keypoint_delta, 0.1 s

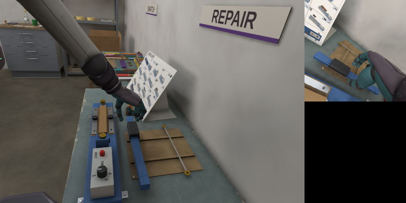R -54 366 575, 0 100 1, 97 0 24, 43, tips 15 18 125, 24 75 126, 6 76 125, -10 40 66, -22 39 59. Base. Camera 511, 4 45 89, 100 -8 0

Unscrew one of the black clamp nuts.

R500500500496500499505500501t500496500i499506501m500494497r500500500l501500500 B500500500
